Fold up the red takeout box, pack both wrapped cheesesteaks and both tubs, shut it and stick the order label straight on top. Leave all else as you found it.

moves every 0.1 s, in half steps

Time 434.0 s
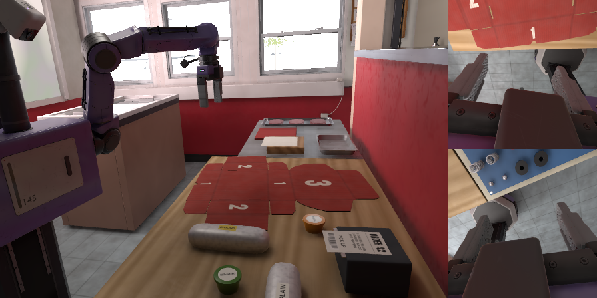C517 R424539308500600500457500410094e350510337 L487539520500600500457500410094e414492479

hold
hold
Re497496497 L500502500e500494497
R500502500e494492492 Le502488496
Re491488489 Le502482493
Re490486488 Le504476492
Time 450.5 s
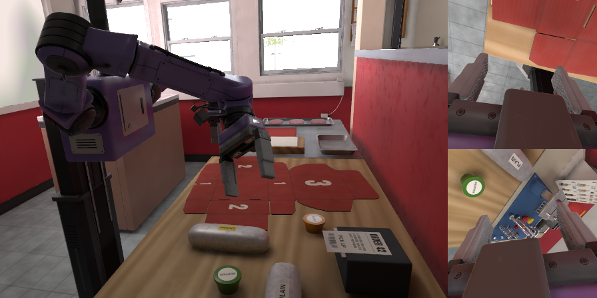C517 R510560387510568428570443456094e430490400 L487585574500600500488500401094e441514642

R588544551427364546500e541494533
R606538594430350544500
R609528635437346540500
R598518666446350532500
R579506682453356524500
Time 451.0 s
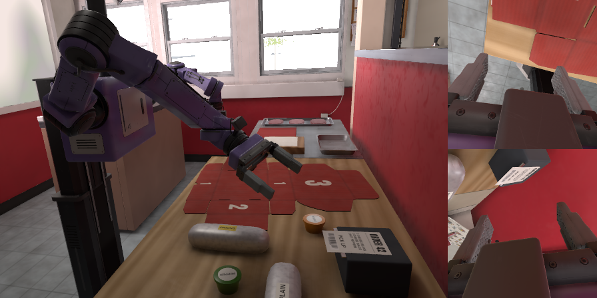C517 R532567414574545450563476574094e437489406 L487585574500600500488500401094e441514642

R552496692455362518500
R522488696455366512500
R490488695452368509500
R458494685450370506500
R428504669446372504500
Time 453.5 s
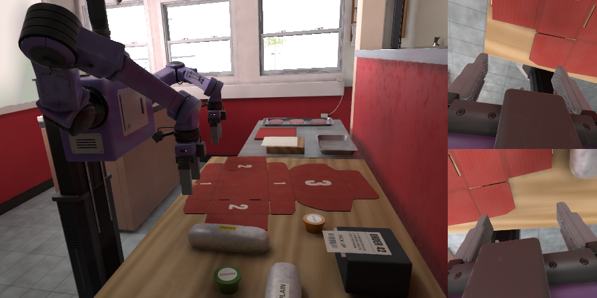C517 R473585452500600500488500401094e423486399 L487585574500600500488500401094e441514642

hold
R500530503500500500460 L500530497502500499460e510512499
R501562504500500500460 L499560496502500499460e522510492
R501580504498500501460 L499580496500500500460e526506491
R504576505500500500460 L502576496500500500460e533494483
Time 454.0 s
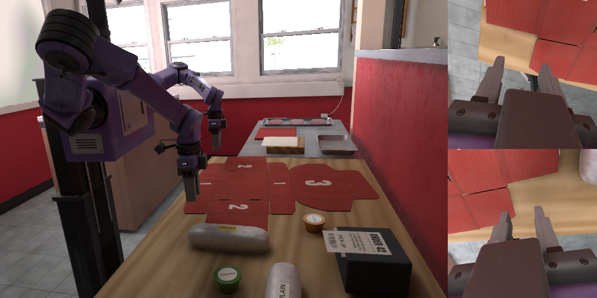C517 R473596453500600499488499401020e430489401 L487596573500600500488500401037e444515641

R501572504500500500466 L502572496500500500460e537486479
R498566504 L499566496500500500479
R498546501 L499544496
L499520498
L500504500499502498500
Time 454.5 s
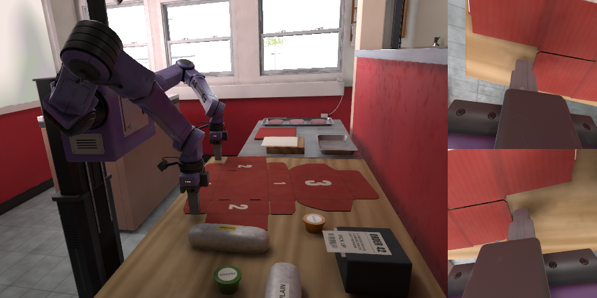C517 R473607453499600500488500401000e438494404 L488607572500600501488501401000e451512637

hold
hold
R500500500
R500504500 L500502500
R500506500 L500506500
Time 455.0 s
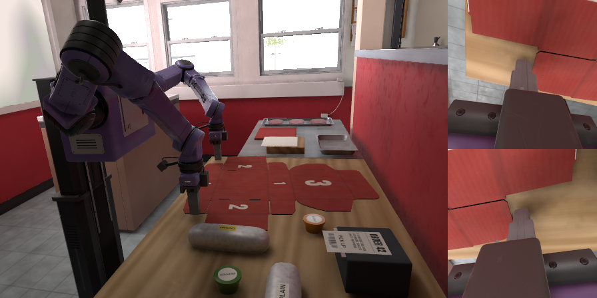C517 R473607453500600500488500401000e438494404 L487607572500600500487500401000e451513637

R498508501 L498510501
R498510501 L500510500
R500510500 L500510500
R502510499 L501508502
R500508500 L500508500
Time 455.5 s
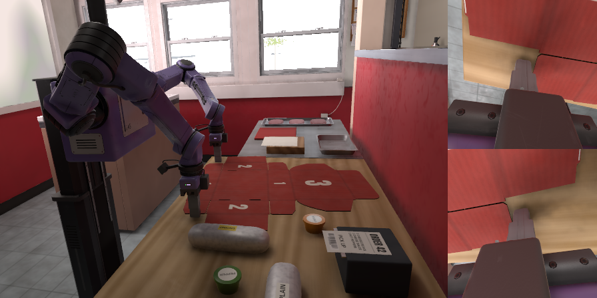C517 R473609453500600500488500401000e440494405 L487609573500600500487500401000e452513636

R500508500 L500508500
R500508500 L500508500
R500508500 L500508500
R500500500 L500500500
hold
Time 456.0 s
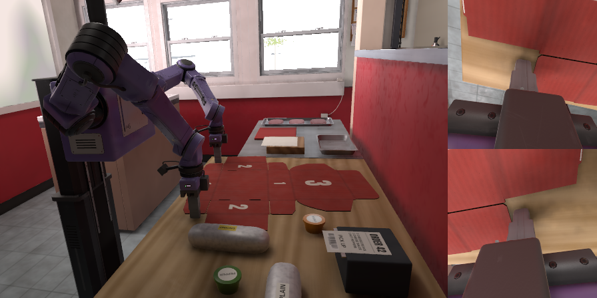C517 R473610453500600500488500401000e440495405 L487610573500600500487500401000e453513636

hold
hold
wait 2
R500500506 L499500496500498500500
R501500510502500499500 L498502491
R502502514 L498502486
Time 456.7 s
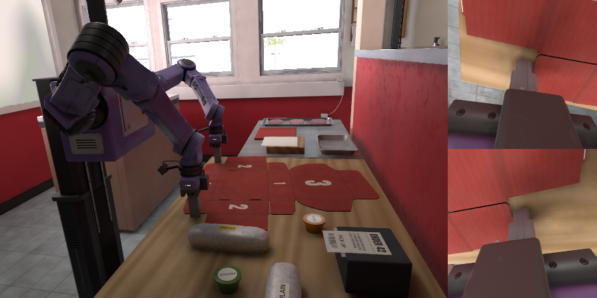C517 R473610455500600500488500401000e441495405 L487610572500600501488501401000e453512636

R502500514 L499502483
R502500509 L498502486
L499500493
L499488493
R501500504 L499472490
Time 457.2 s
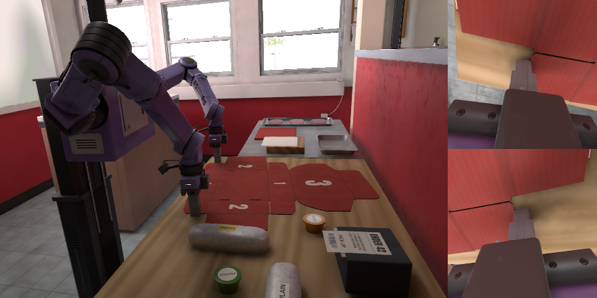C517 R473610456500600499488499401000e442494407 L487609571500600501488501401000e455511634

L499454483
L496442474e490482501
L493440461
L491444450
L490456435
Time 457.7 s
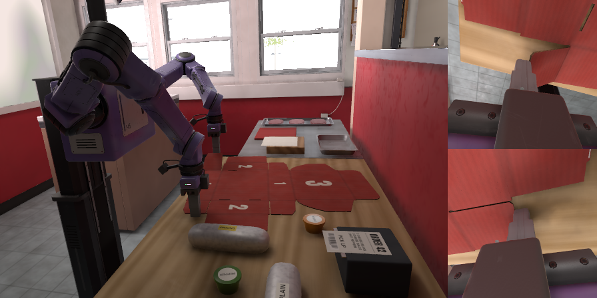C517 R473610455500600499488499401000e442494407 L487595564500600502488502401000e454504632

L488470424493500501500
L485490405481498503500e540484458
L487504398470500505500e536508472
L488524403463500505500e535528483
L487544414460500505500e535546489
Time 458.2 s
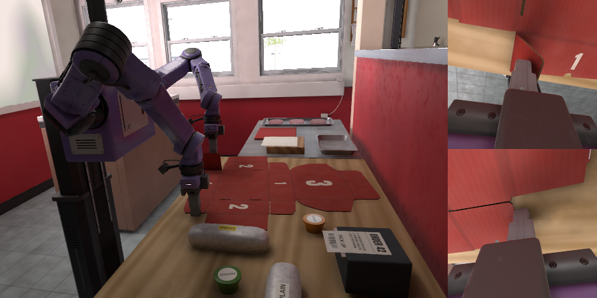C517 R473610456500600500488500401000e442494407 L484596543498599484488484402000e464501623

L490558432461500504500
L494560453466500503500
L498548473479500502500
L498534486
L500522494497500500500
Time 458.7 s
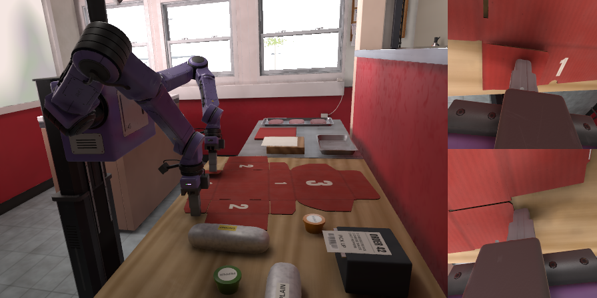C517 R473610456500600500488500401000e442494407 L483607534496594467489466406000e469510622

L499516498
L500512500
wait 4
R503500500
hold
hold
hold
R504502505
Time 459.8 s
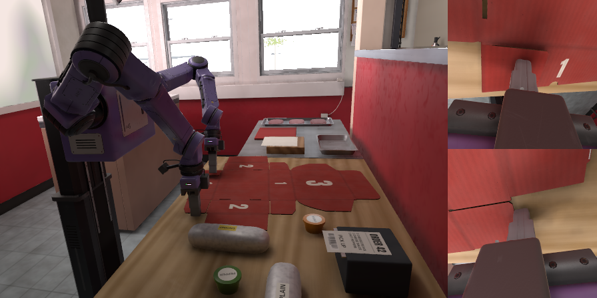C517 R473610456500600500488500401000e442494407 L483607534496594466489466407000e469510622

R505502509500502500500
hold
R504498507
R505488509
R505472512
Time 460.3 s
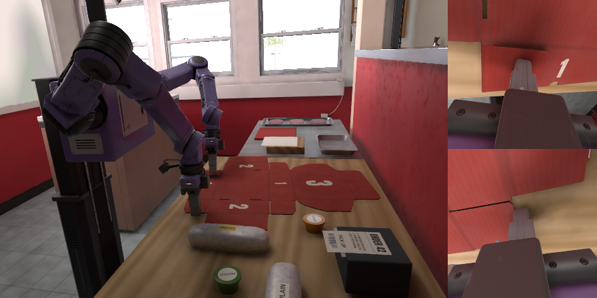C517 R473609457500600499487499401000e443494408 L483607534496594467489467406000e469510622

R504454517e480482498
R506442526e477476498
R508440538e484474509
R510444552e494474518
R512454566e510478531
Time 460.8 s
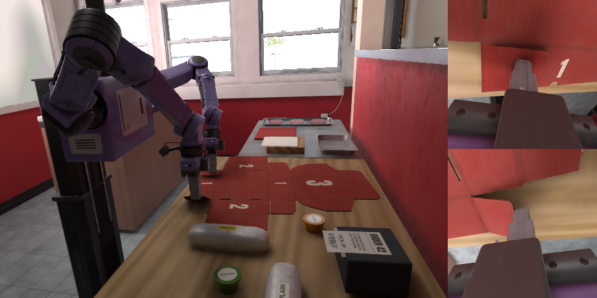C517 R474597461500600499487499401000e439488409 L483607534496594467489467406000e469510622

R515468579507500499500e523486536
R518490595519500497500e532506528
R519504599529500497500e533522514 L500510500498500501500
R516524596537500495500e535540501
R514544585539500493500e540552498
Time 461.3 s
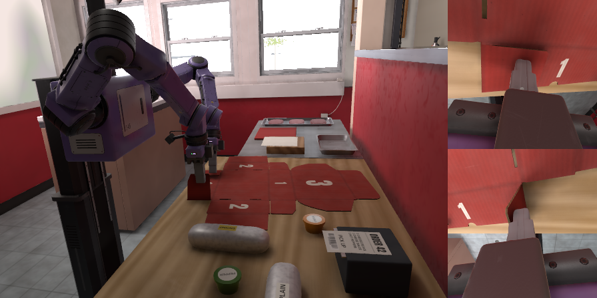C517 R477594482502599513487514402000e445489415 L483607534496594466489466407000e469510622

R513560568537500495500e538560492
R509562548533500496500e529560488 L500504500
R505548527521500498500e520544493 L503476500503500500500
R503532513e513526497 L508444504506502500500
R501520504 L526424509507502499500
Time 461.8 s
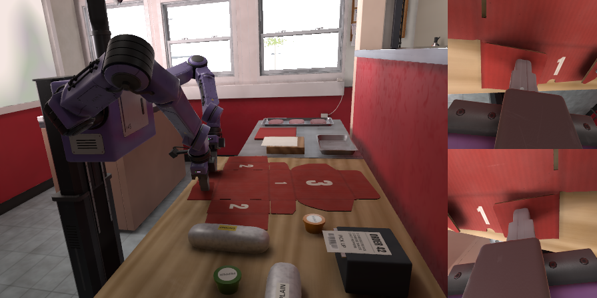C517 R478606492504594534488534407000e452500414 L484603534496594468489467406000e468508623

L544430515509502498500e482476507
R503470500497500500500 L568454518509502498500e496486498
R510428497494500500500 L583480524510500499500e508496491
R536416480490500501500 L591498530510500499500
R560438460488500502500 L589506534512500498500
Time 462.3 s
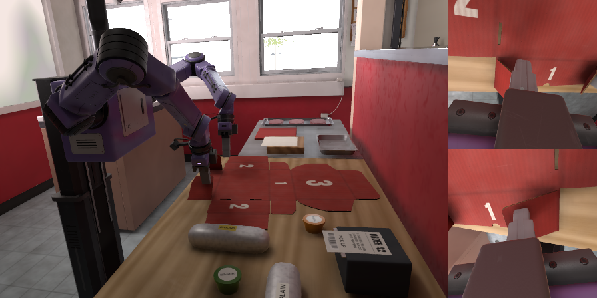C517 R481597491505595531488531406000e449496413 L499593540496597474488474404000e467505622

R583468443487500503500e494510484 L588510538512500498500
R592492432487500503500e507524489 L589514540513500497500
R593510424487500503500 L587516544513500497500
R590516421486500502500 L586518545513500497500
R588520418484500500500 L583518545513500497500e523514475
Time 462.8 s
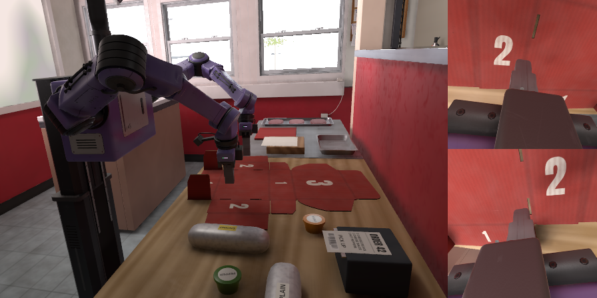C517 R501595476502598521487521403000e450500411 L519596550498599484487484402000e472506617

R584522416483500501500 L583518545513500497500e526518472
R584524413483500501500 L583518545513500497500e527518470
R584524413483502501500 L584518547513500497500e528518465
R582524415483502501500 L583520545513500497500e529522463
R580526419483500501500 L580524542513498497500e529526460
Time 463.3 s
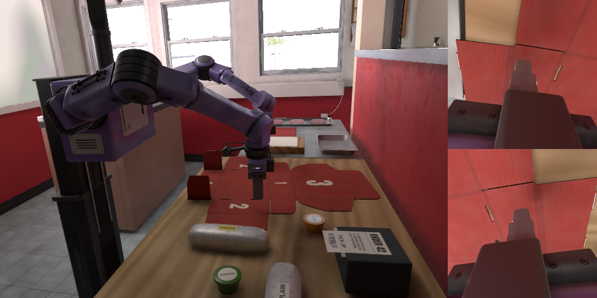C517 R521600457501600508486508401000e456507415 L539601561499600494487494401000e478511610

R569540433486500502500 L567536532512498498500e527534461
R555552451489500499500 L548548522509500498500e524532464
R532544473 L525538511e516522476
R514522488496500498500 L510518502e504508492
L500502500e500502500
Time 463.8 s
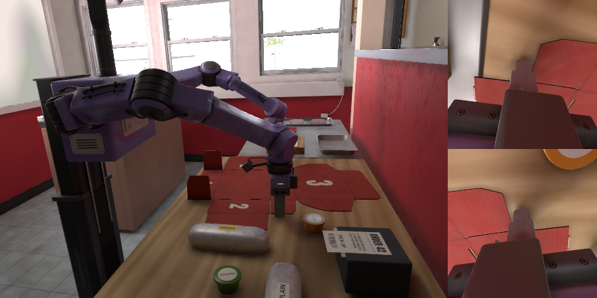C517 R533609446500600501487501401000e461517420 L549609566499600500487500401000e483517603

Le500504503
hold
hold
R504506507 L502506496
R503512513 L502512493
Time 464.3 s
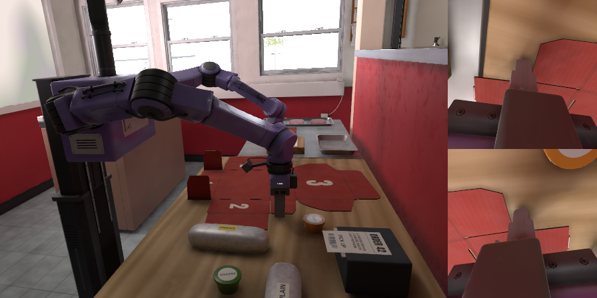C517 R533609447500600500486500401000e462517421 L549609566500600500487500401000e483517603

R504510517 L501510489
R504504515 L500506487
R502500512 L498502488
L498500494
L498488494
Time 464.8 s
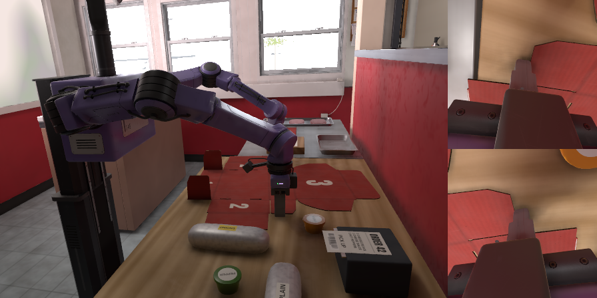C517 R533610449500600500486500401000e463518423 L549610564500600501487501401000e484518602

L498472491
L497452484
L495442475
R501502504 L495440463
L491444450
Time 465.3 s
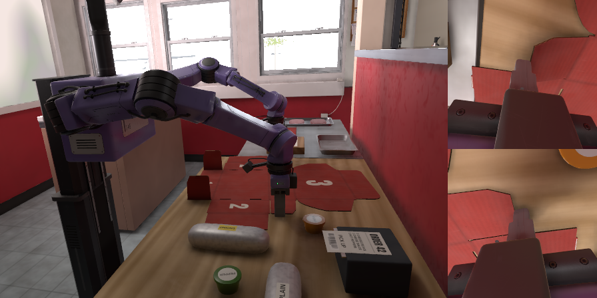C517 R533610449500600499486499401000e463518423 L548600561500600501487501401000e483512601

L490454435
L488468421496500501500e505488472
L485490405484500503500
L487506398471500503500
L487526404463500505500
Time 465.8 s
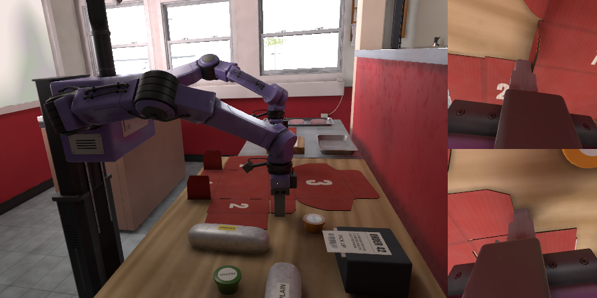C517 R533610449500600500487500401000e463518423 L546593543499600493487493401000e484510595

L487546414460500505500
L491560434463500505500
L495562454467500504500
L498550476e503550510
L498534488490500501500e504534505
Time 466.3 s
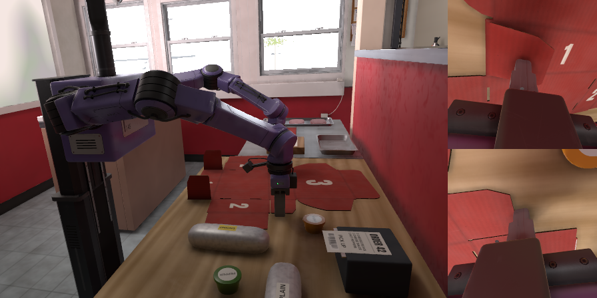C517 R533610450500600500486500401000e463518423 L544605529495594467487467406000e487521595

L499522496
L499516498
L500512500
hold
hold
R501500504
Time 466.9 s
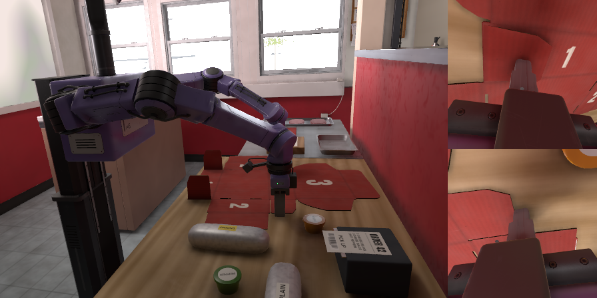C517 R533610450500600500486500401000e463518423 L544607528496594466487465407000e487523596

R502500509
hold
R502498509
R502488509
R502472512
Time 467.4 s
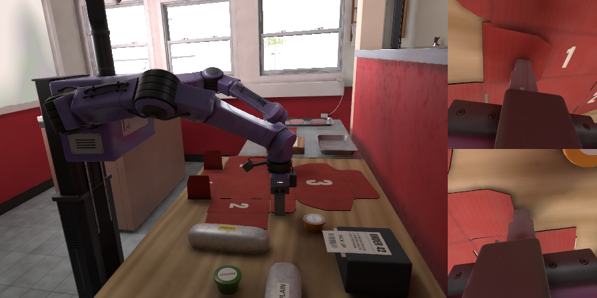C517 R533609450500600499486499401000e463517424 L544607528496594466487466407000e487523596

R504454517e495480497
R505442527
R507440539
R510442552
R512456566
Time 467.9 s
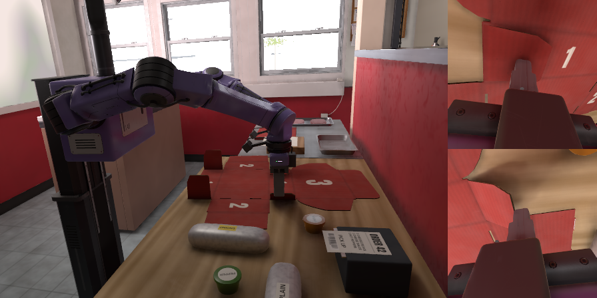C517 R534595456500600499486499401000e462511425 L544607528496594466487466407000e487523596

R515470579506500500500
R518492595517500499500e512514527
R520510604527500495500
R519526597536500493500
R516544584539500493500
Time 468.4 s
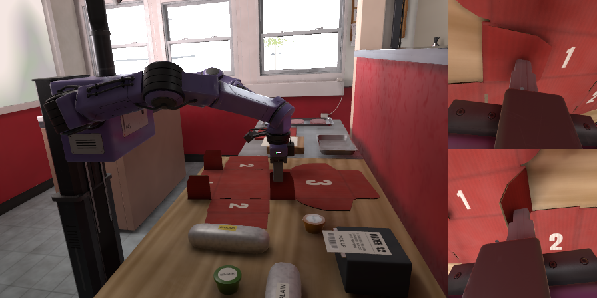C517 R537595477502599516486517402000e465513431 L544607528496594466488466407000e487523596

R512560566537500495500
R510562546532500494500 L500504500501500502500
R506550526520500496500 L501476502503500500500
R505534512 L498444504506500500500
R501522504 L482422513507500499500
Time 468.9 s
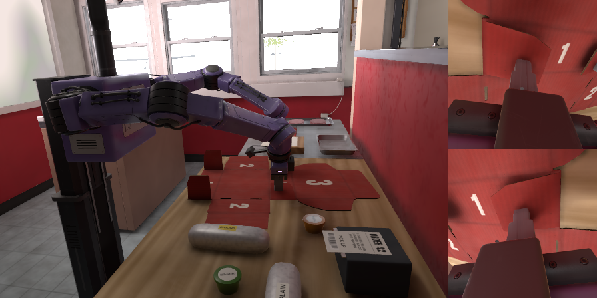C517 R539606486504594534487534407000e466524431 L544601528496595468488467406000e486520596

R498510501 L462428527509500498500
R497468500497500500500 L441454542512500498500
R489428499493500501500e491454487 L432480553510500499500e465464561
R461416491490500501500 L432498565511500501500e462478566
R428436480488500502500 L441506576513500500500
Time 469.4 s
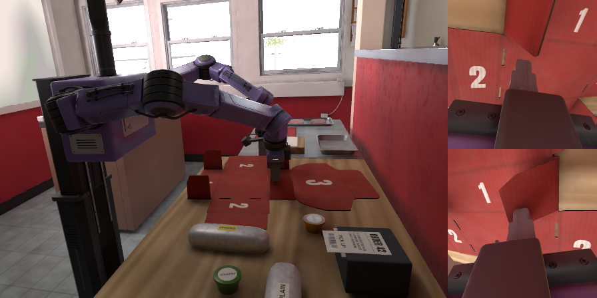C517 R534596485505595530487530406000e465517428 L531593539497597475487475404000e479509608

R405468462488500502500 L457510586513500500500
R401492445487500503500 L474514593513500500500
R411510423485500504500 L485518597513500500500e465504551
R430518408484500506500 L492520599514500498500e466510547
R444522393484498506500 L493520597514500498500e468512543
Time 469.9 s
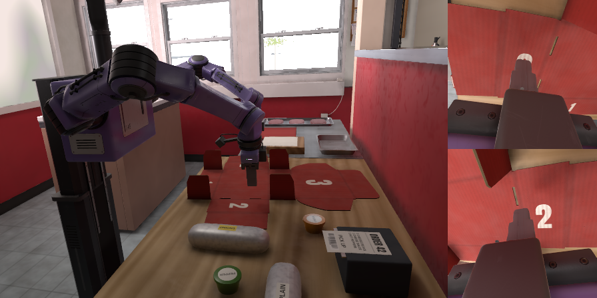C517 R515595469503598519487519403000e454504414 L525597561498599485487485402000e470509620

R451524387485498504500 L496518598514500498500e465512543
R454524384484500503500 L495518596513500500500e466514540
R456526383484500503500 L493518597514500498500e464514538
R455524386483500504500 L492518596514500498500e463514537
R458526389483500504500 L494522592512500498500e467520533
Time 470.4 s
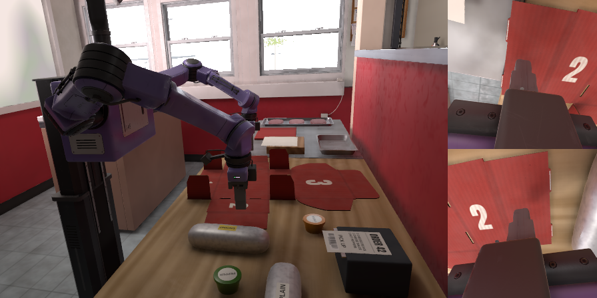C517 R505600442501600507487507401000e443503402 L523601584500600496487496401000e461512630

R464542408485500504500 L495536575510500499500
R472554430488500502500e485522479 L496548554509500498500
R484544459 L498540528
hold
hold
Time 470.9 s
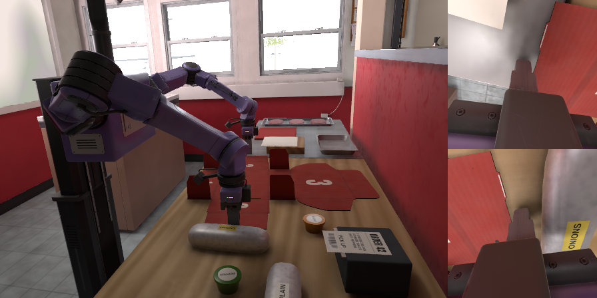C517 R500609430500600501487501401000e438507397 L522608593500600500487500401000e458516633

R500500500
hold
hold
R500506506 L499506496
R499512511 L497512490
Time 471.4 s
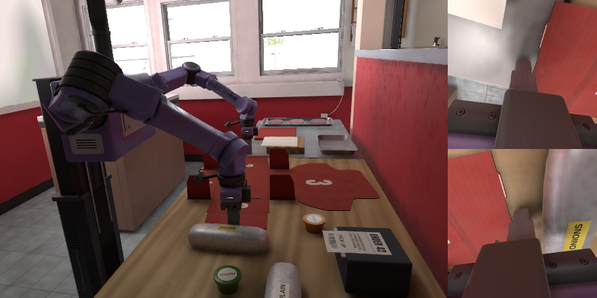C517 R500609430500600500487500401000e439507397 L522609592500600500487500401000e459516633

R499510517 L496510485
R501504517 L498504486
L498502488
L499498493
L499488496
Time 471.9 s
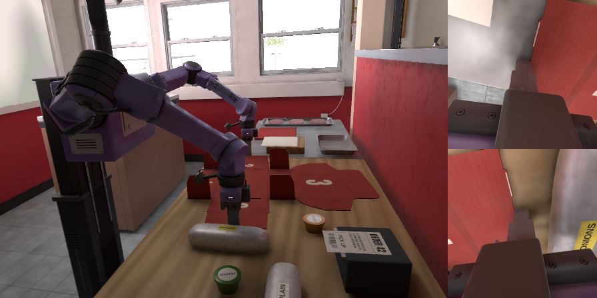C517 R500610433500600500487500401000e441507399 L522610590500600501487501401000e460515632

L499472493
L498452486498500501500
L496442474
L495440457
L492446444493500501500e502484493
